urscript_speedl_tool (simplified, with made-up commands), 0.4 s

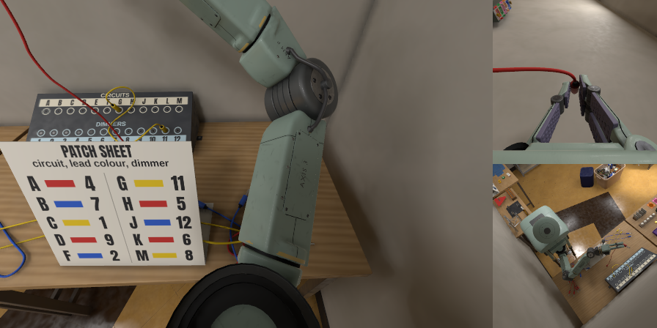R -385 -134 452, -85 -22 48, 21 -97 -7, 15. Base. Head -2 47. Camera 1313, 0 73 68, 100 0 0

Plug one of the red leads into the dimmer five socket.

speedl(in_tool([0.038, 0.015, 0.063, -0.07, 0.05, -0.06]), a=5)
rq_move(254)
set_base([0.000, 0.000, 0.000])
set_head([0.00, 0.00])
